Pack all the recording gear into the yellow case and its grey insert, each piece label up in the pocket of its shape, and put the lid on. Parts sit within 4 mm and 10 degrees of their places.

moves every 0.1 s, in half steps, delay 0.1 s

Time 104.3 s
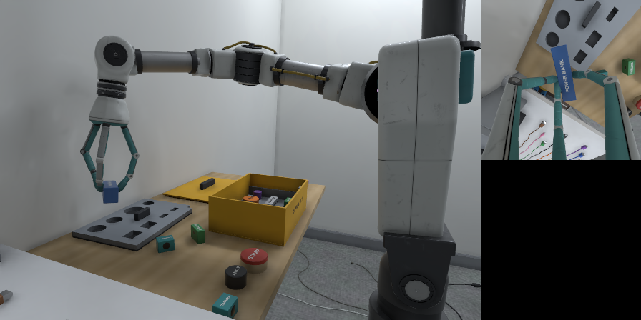C511 R424548410491599492597507476023t500486697i527516700m495494698e505472461

R635498549500412498500
R637498549500412498500
R637498549500412496500t500495501i493496498m506505499
R635498549500414496500e590510574
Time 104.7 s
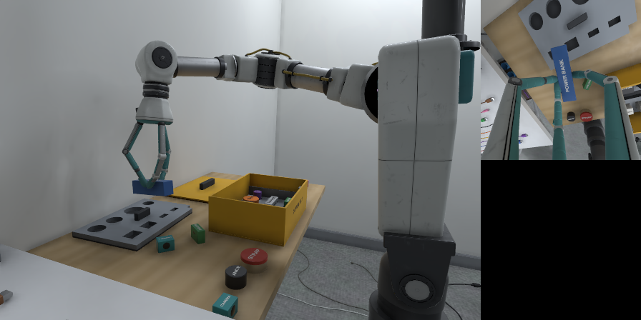C511 R449548419496599488596507528023t500486697i527516700m495494698e520474479

R636498547500414496500t500496501m506505499
R636498547500414498500t500503499i488493497m511501496
R636498547500414498500t500507498i483490496m515498494
R636498547500414498500
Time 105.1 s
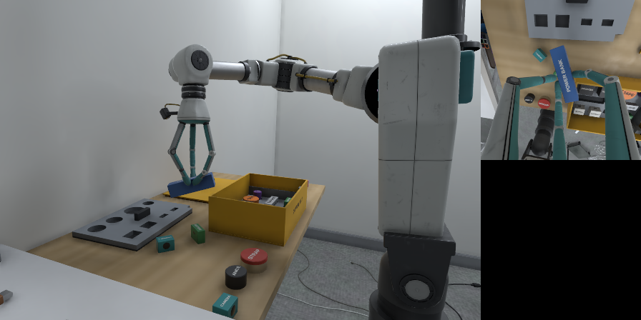C511 R473548427502599489569507572024t500483697i528516700m495496698e536475492

R634496547500414496500
R632496545500414496500t500496502i493496499m506505500
R624496542500418498500e603512533
R612498539500424498500
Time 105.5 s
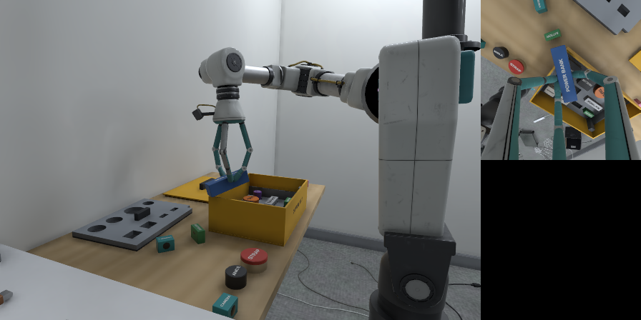C511 R497548436508599492523506597025t500484698i528516700m495495698e554479501

R589498530502442498500t500503499i487492496m511500496
R564502519500460498500t500507498i482490495m515497494
R537506510500478498500t500506498
R520510504t500505498i482490495m516499494
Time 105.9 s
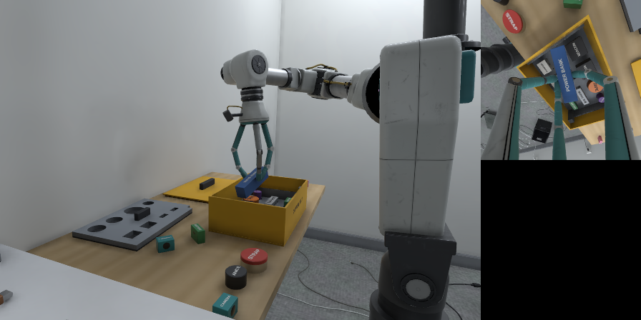C511 R512549442510599495490506599023t500486697i528516700m495494698e569480504

R508510499t500497501i492495498m507504499
R502508498t500501500i487492497m512502497
Rt500504499i483489495m516499495
R500500498t500506498
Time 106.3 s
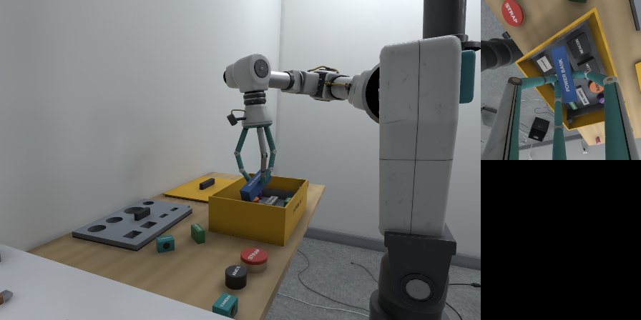C511 R513551443511599495487506599023t500485698i528516700m495495699e571482505

hold
R500498496i482490495
hold
hold
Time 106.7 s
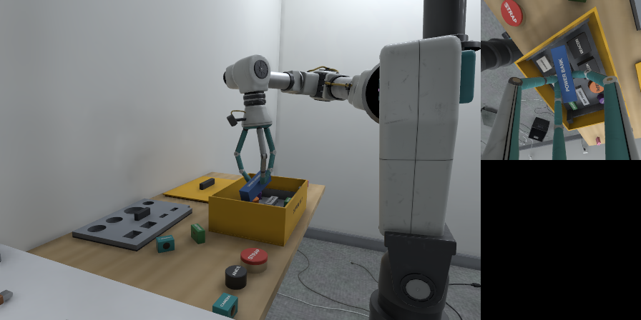C511 R513551443511599495488506599022t500486697i527516700m496494699e571482505

hold
hold
R498494496
hold
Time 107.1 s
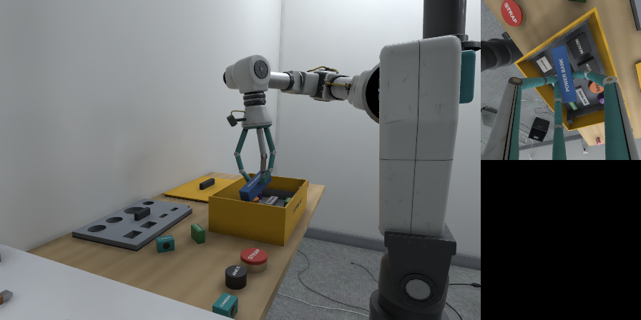C511 R513551442511599495488506599022t500486697i527516700m496494699e571482505

hold
hold
hold
R502498498500498502500
R504500500495492506500
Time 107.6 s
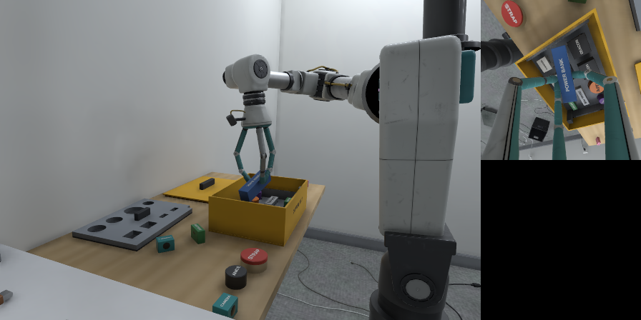C511 R513551442511599495488506599022t500486697i527516700m496494699e570482505

R508506503491488509500
R509522507487482513500
R511540509482478514500
R511558509480476514500
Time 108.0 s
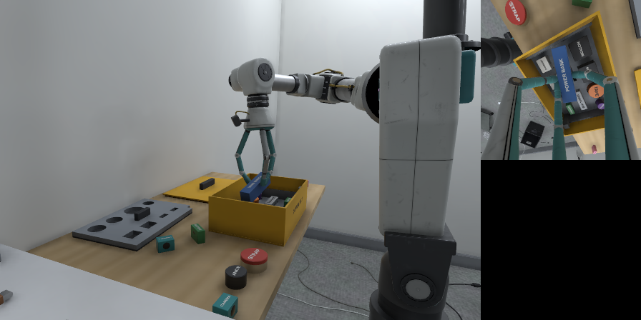C511 R514554443506599490479511597022t500486697i527516700m496494699e576484506

R511566509480478514500
R509566507481480512500
R507560507483482510500
R504550504489486507500
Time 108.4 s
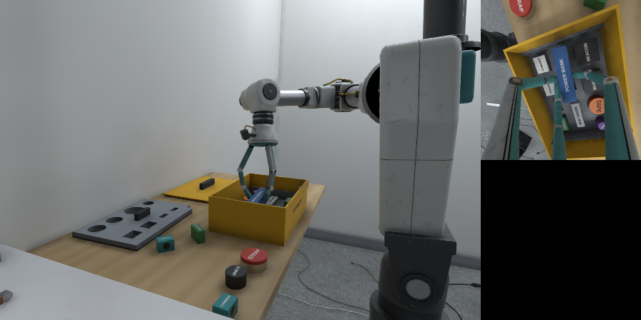C511 R515565444501598478465521591022t500486697i527517700m495494699e588491506

R502540500493492505500
R500528498
R500518496
R500510496
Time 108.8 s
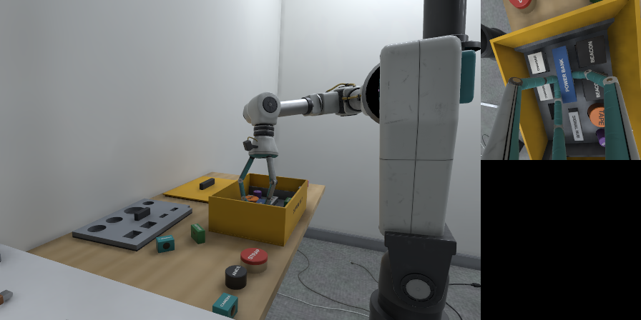C511 R515573445499597474460523589022t500486697i527517700m495494699e592494506

hold
hold
hold
R500500498e504496498
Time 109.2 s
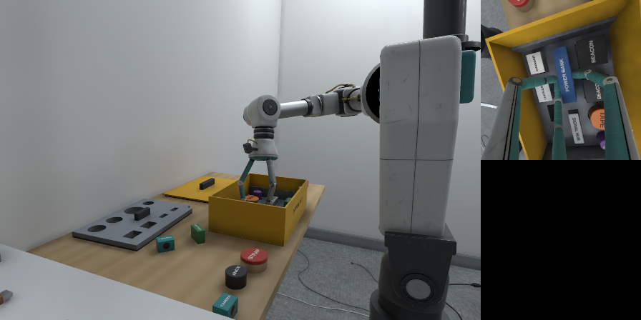C511 R515574445499597474460523589022t500486697i527517700m495494699e592495506

R500502498e504496498
R500504498e504498498
Rt500503499i484489495m514498494e506502499
R502500498t500497500i489492496m504504497
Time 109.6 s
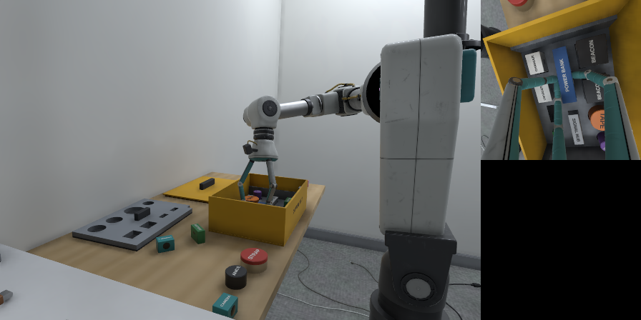C511 R515575445499597474460523589022t500486697i526517700m495494699e592494506

Rt500486502i498497499m486514501
Rt500480502i504502500m474521502
Rt500483502i506502500m473522502
Ri506501500m480519500
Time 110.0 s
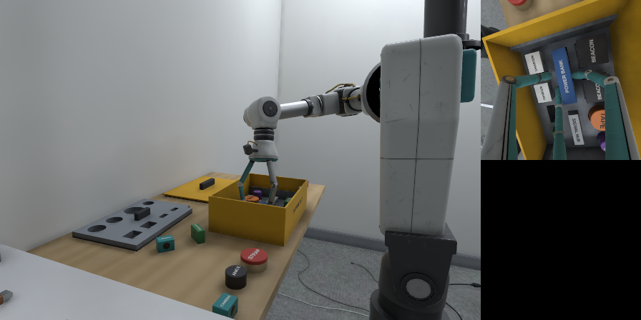C511 R515575445499597474460523589047t500469699i528517699m477509700e593494506

Rt500497500m494508499
Ri501500500m501502500
Rm504498500
R500490496i499500500
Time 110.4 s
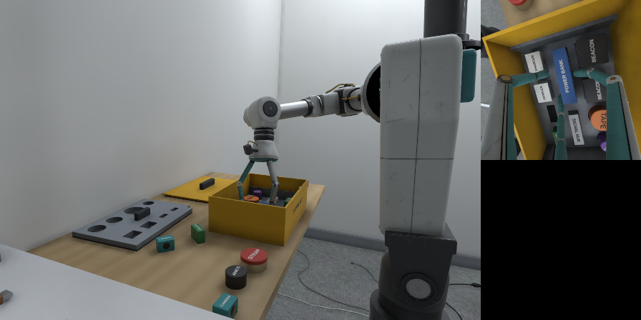C511 R515575445499597474460523589062t500464699i532518699m466520699e593494506

R500480496m502499500
R498452496
R496424496502504498500
R489404491505514494500
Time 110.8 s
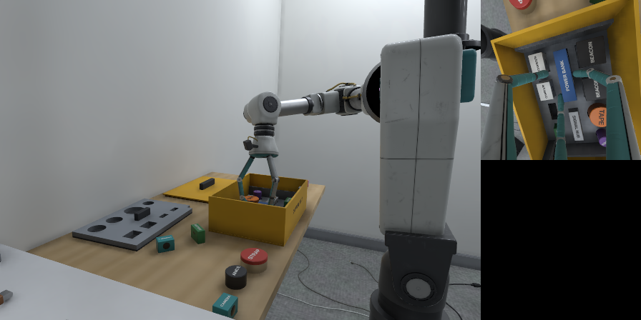C511 R515570445499597474460523589060t500464699i531518699m468518699e593494506

R478402483507528491500t500502500i498499500m502499500e462464502
R461424472512548485500t500505500i496497500m504497500
R442450461514562481500
R425476451518572480500t500505500i496498500m504498500
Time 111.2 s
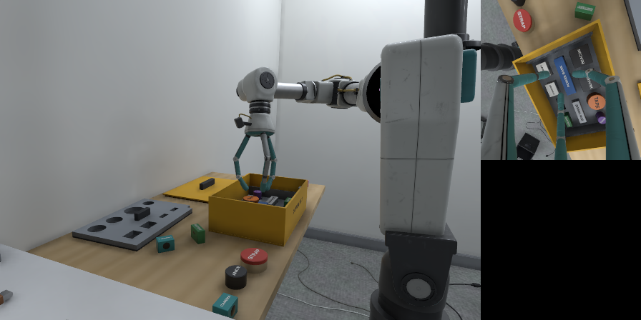C511 R510555442501598479480521596054t500467699i529517699m471517699e586488506

R414490444520578482500t500505500i496498500m504498500e354464476
R410496442522580484500t500501500i498499500m501499500e355464466
R408496440522580486500t500505499i493496499m507496499e358462454
R410496442521580488500t500501500i499499500m502499500e367464445
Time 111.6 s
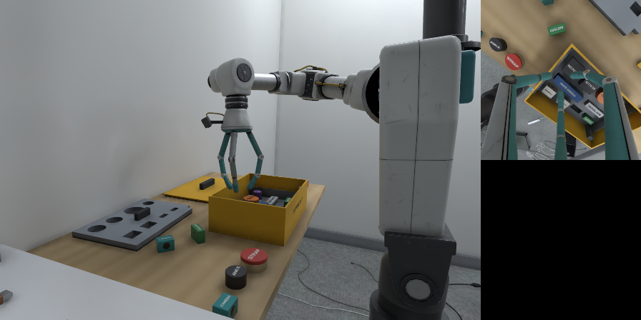C511 R496554434505599490528509596045t500471699i525514699m474515699e560482503

R412500444523580490500t500503499i497498499m503498499
R421504449523578494500t500498501i502501501m498501501
R433512454523574496500
R448528464520564498500
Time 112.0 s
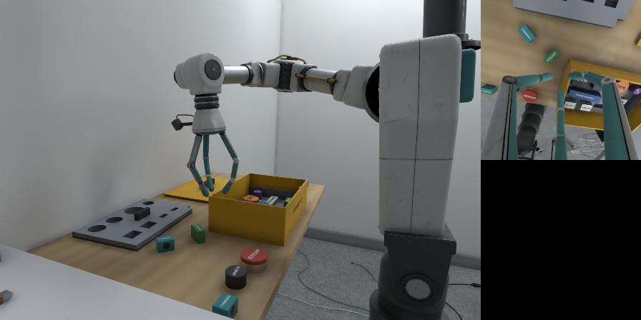C511 R481554425509600500569494572041t500473699i523513699m477513699e536475492

R461546474516548500500
R476556483510530501500
R487554491e479520488
R496544496
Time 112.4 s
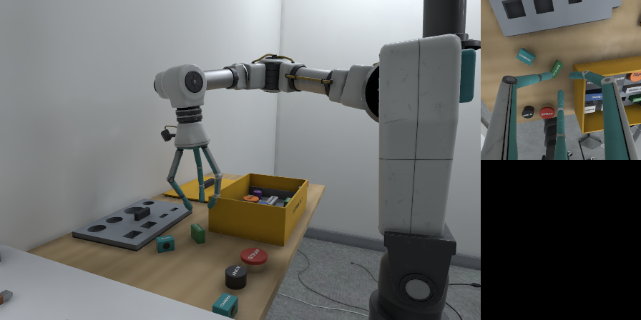C511 R474562422511599506586488550043t500472700i524514700m476514700e524476484

R500534496
R500520496500500500500
R500510496
hold
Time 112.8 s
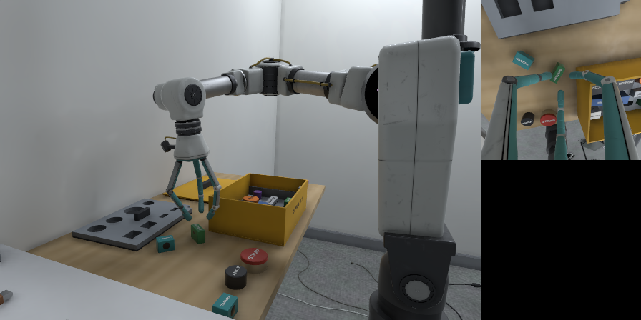C511 R474568421511599506586488549043t500472700i524514700m476514700e523479483

hold
R502498498
hold
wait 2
R500506498
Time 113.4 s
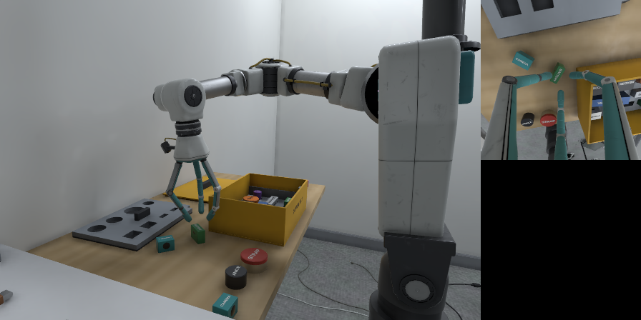C511 R474569421511599506586488549043t500472700i524514700m476514700e523479483

R502514498
R502528498
R502538498
R502540498
